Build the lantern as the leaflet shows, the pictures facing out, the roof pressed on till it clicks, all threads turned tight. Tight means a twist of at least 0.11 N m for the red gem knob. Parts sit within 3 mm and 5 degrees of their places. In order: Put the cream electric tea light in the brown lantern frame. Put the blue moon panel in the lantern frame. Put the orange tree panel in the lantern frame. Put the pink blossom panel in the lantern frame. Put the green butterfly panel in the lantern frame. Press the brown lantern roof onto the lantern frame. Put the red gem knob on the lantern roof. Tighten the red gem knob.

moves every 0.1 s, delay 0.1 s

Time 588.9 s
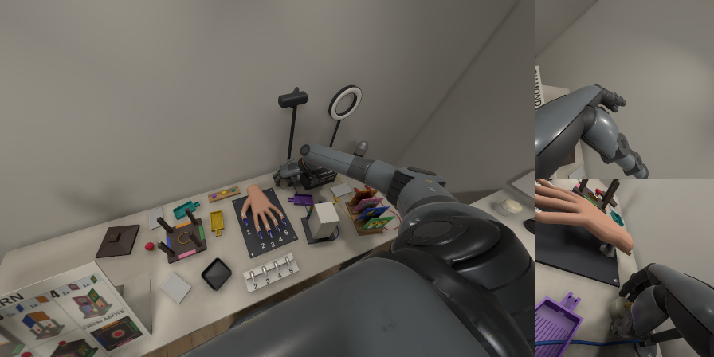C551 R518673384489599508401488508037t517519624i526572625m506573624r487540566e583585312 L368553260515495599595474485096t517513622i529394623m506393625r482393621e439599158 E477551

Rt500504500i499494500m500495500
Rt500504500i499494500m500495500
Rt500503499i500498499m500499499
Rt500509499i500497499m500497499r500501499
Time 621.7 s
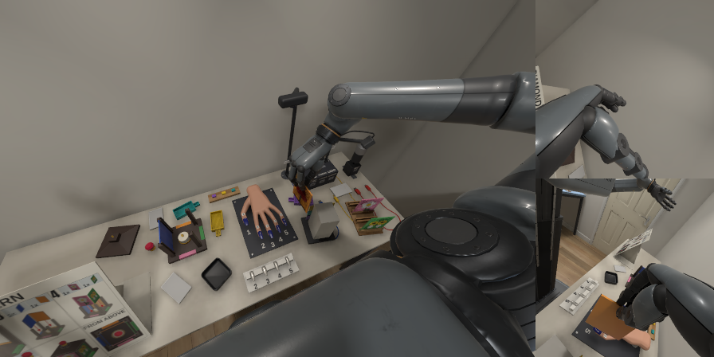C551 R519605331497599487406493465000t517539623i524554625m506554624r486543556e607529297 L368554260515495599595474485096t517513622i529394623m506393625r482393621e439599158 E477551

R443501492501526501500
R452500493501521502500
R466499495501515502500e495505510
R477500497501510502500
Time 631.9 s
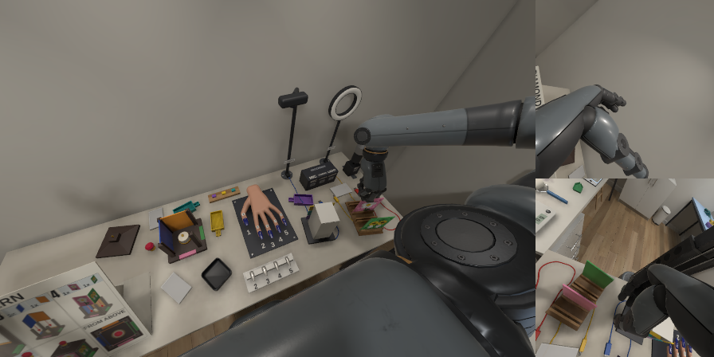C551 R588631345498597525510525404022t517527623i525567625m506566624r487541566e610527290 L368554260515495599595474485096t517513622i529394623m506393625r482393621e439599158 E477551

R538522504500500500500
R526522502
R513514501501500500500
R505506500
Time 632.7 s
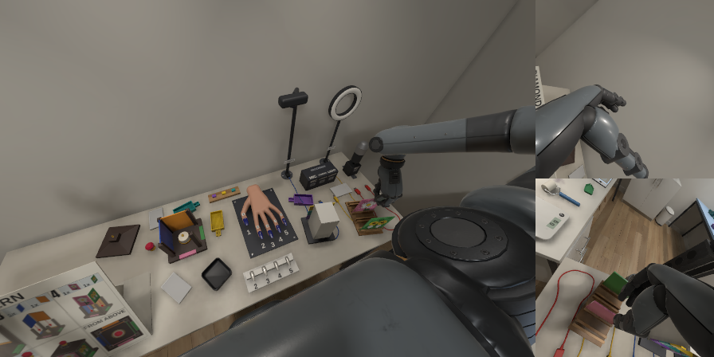C551 R600639346498597525510525404022t517527623i525567625m506566624r487541566e610529292 L368554260515495599595474485096t517513622i529394623m506393625r482393621e439599158 E477551

Rt500492500i499488496m500489495
Rt500493500m500489495
Ri499489496m500489495
Ri499491497m500491496
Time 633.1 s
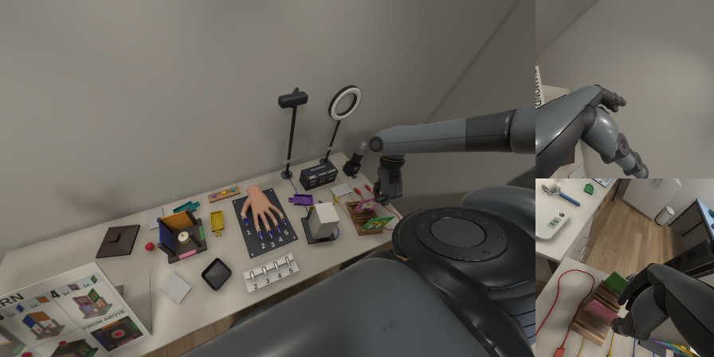C551 R600639346498597525510525404018t517520623i524554621m506554620r487541566e609529292 L368554260515495599595474485096t517513622i529394623m506393625r482393621e439599158 E477551

Ri499492497m500491496
Ri499493497
hold
hold
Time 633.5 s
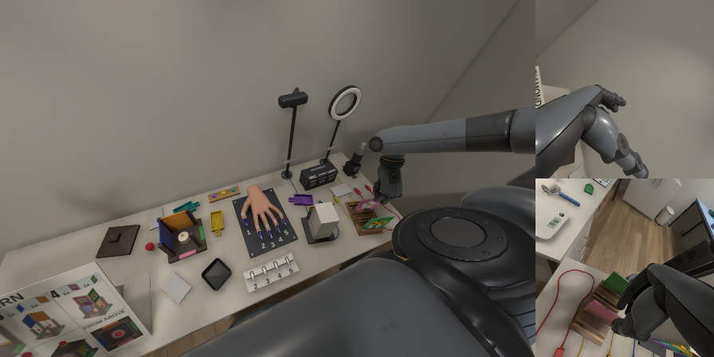C551 R600639346498597525510525404009t517519623i523545617m506546616r487541566e609529292 L368554260515495599595474485096t517513622i529394623m506393625r482393621e439599158 E477551

hold
hold
R500508498
R501516496
R501521495
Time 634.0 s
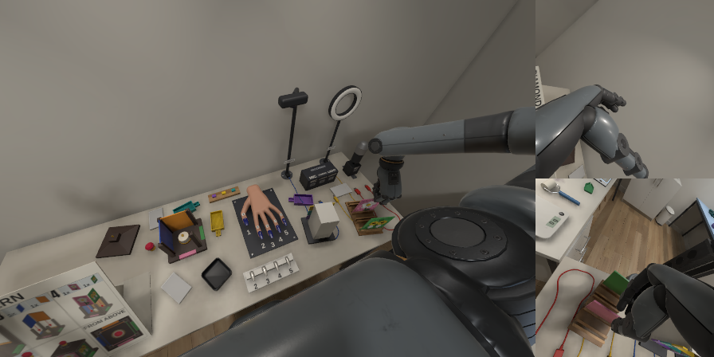C551 R600643345498597525510525404009t517519623i523545617m506545616r487541566e609530294 L368554260515495599595474485096t517513622i529394623m506393625r482393621e439599158 E477551

R501521497
R501518498
R500514500
R500509502
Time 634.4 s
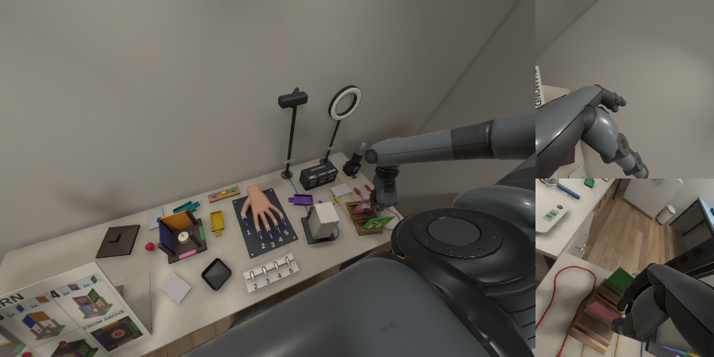C551 R600651344498597525510525404009t517519623i523545617m506545616r487541566e608534297 L368554260515495599595474485096t517513622i529394623m506393625r482393621e439599158 E477551

R499505504
R499502503
hold
R500500500
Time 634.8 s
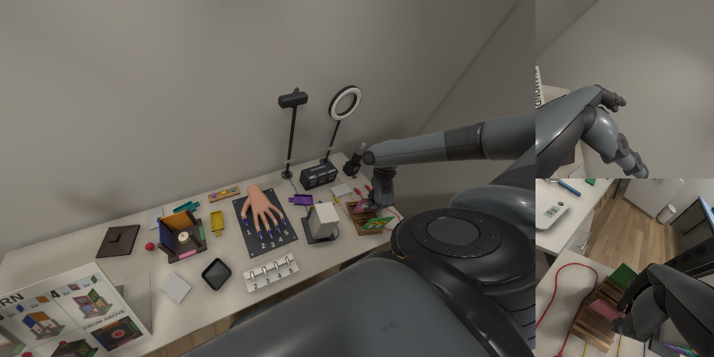C551 R600652345498597525510525404009t517519623i523545617m506545616r487541566e608535298 L368554260515495599595474485096t517513622i529394623m506393625r482393621e439599158 E477551

hold
hold
Rt500512501
Rt499512501
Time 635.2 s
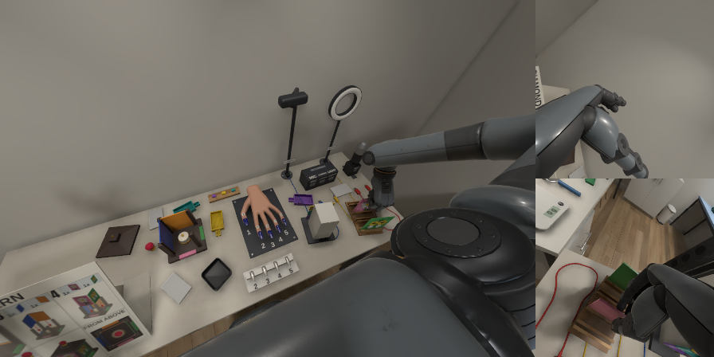C551 R600652345498597525510525404007t517521624i523545617m506545616r487541566e608535298 L368554260515495599595474485096t517513622i529394623m506393625r482393621e439599158 E477551

Rt500513500
Rt501516498
Rt502519496i500499500
Rt501518496i500497499m500499499
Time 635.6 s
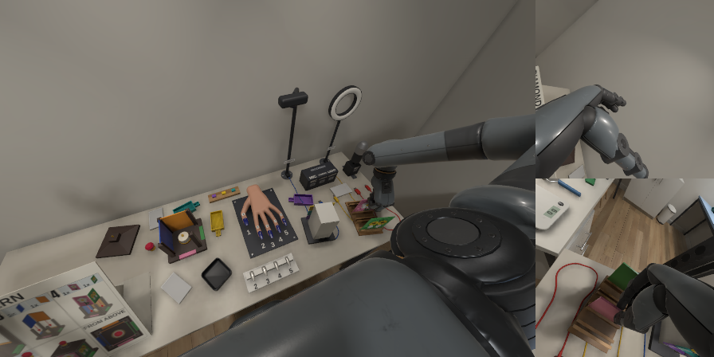C551 R600652346498597525510525404000t516532625i524546618m506547617r487541566e608535298 L368554260515495599595474485096t517513622i529394623m506393625r482393621e439599158 E477551

Rt500516496i500495498m500497498
Ri499492496m500494497
Ri499491495m500492496
Ri499490494m500492495
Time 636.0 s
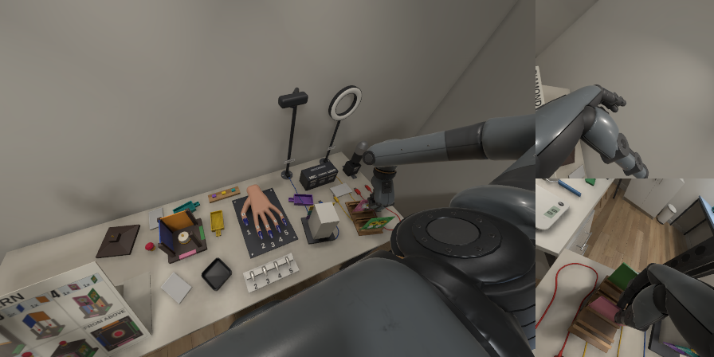C551 R600652346498597525510525404000t515532625i524546618m506547617r487541566e608535298 L368554260515495599595474485096t517513622i529394623m506393625r482393621e439599158 E477551

hold
hold
R500491500
R500480500
R501471500
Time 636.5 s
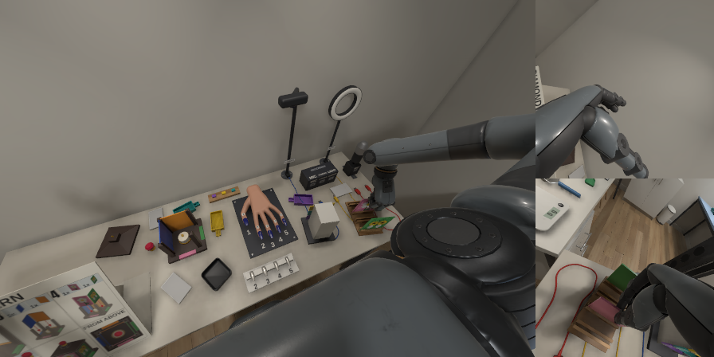C551 R600648345498597525510525404000t515531625i523545618m506546616r487541566e608533296 L368554260515495599595474485096t517513622i529394623m506393625r482393621e439599158 E477551

R500467499
R499464500
R499463500
R499461501
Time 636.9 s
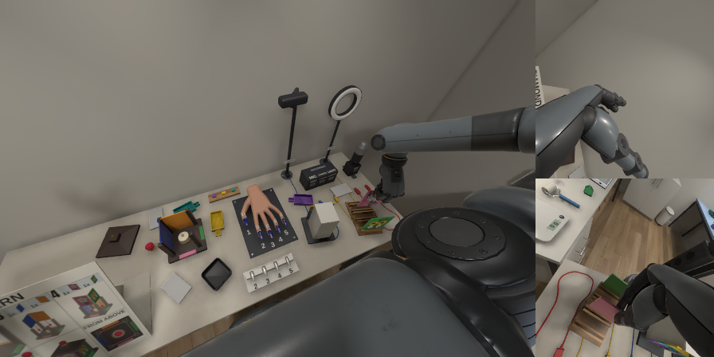C551 R600633345498597525510525404000t515531625i523545618m506546616r487541566e610527289 L368554260515495599595474485096t517513622i529394624m506393625r482393621e439599158 E477551

R496459500e505491479
R487456497
R475456494500499501500
R463464491499498501500
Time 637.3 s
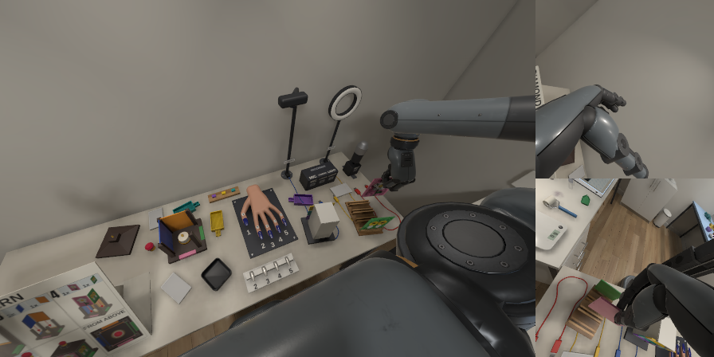C551 R595614344497597525510526404000t515531625i523545618m506546616r487541566e612523280 L368554260515495599595474485096t517513622i529394623m506393625r482393621e439599158 E477551

R453476490499498501500
R447487489500498501500
R445495489500497501500
R445500489499497501500
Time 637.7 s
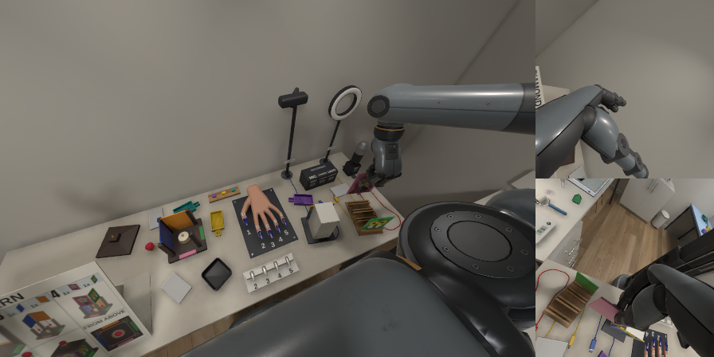C551 R573607339495597525514526404000t515531625i523545618m506546616r487541566e612523281 L368554260515495599595474485096t517513622i529394623m506393625r482393621e439599158 E477551

R445501488499497501500
R445501488500497501500
R445500488500497501500
R445500488500498502500
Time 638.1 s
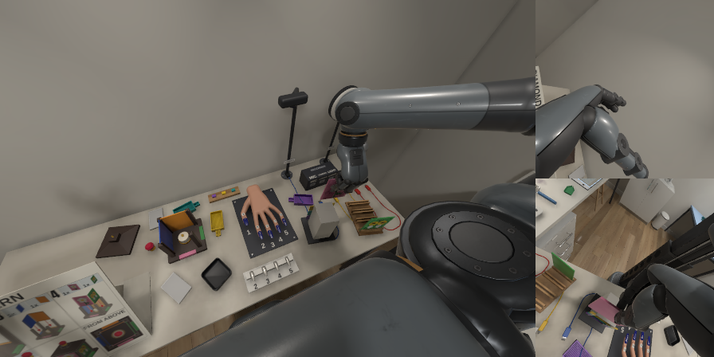C551 R549607334494597525518525405000t515531625i523545618m506546616r487541566e608525293 L368554260515495599595474485096t517513622i529394623m506393625r482393621e439599158 E477551

R445500487500498502500
R445500488500497501500e477506537
R445500488499497501500e473505538
R445500488499497502500
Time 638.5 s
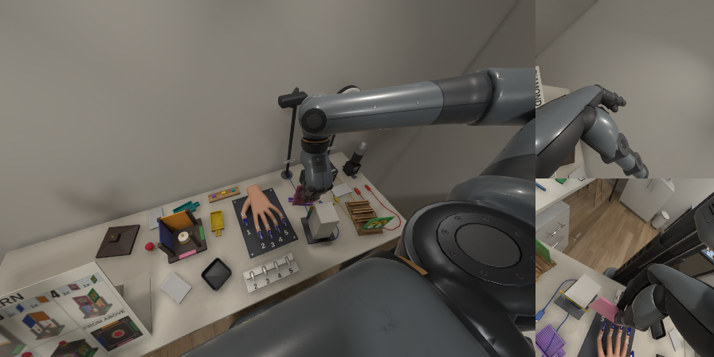C551 R526607328492597524521525405000t515531625i523545618m506546616r487541566e598528309 L368554260515495599595474485096t517513622i529394623m506393625r482393621e439599158 E477551

R445500488500497502500
R446500488
R446500488500498502500e458507530
R445500488500497502500e452507528
